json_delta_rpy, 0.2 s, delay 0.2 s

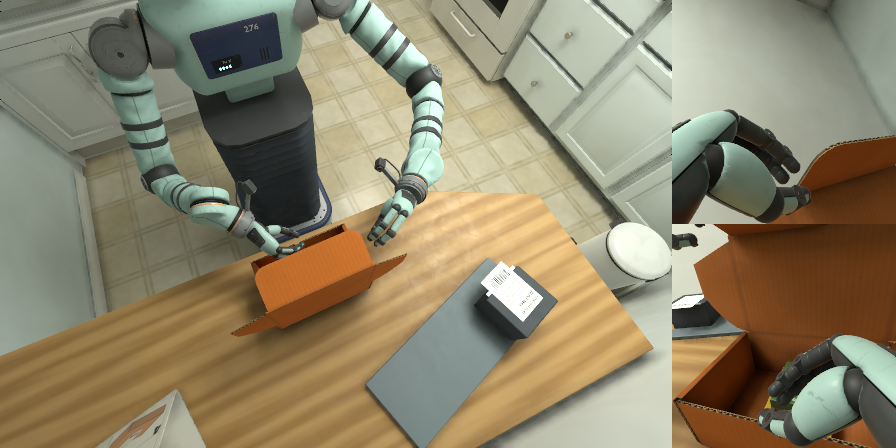R 520 -31 950, 0 77 -64, 100 0 0, 12, tips 13 27 104, 17 51 105, 5 52 105. L 618 100 1087, 39 -85 -35, -52 11 -85, 13, tips 13 -26 104, 18 -50 104, 3 -51 105. Base. Camera 791 -49 1662, -36 15 -92, 38 93 0

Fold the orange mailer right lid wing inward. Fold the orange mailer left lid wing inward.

{"right": {"position": {"x": 18.0, "y": -38.2, "z": 11.2}, "rotation": {"roll": 0.9, "pitch": 0.0, "yaw": -0.4}, "grip": 0.40}, "left": {"position": {"x": 7.5, "y": 22.7, "z": -8.7}, "rotation": {"roll": -0.5, "pitch": 12.3, "yaw": 2.6}, "grip": 0.41}}
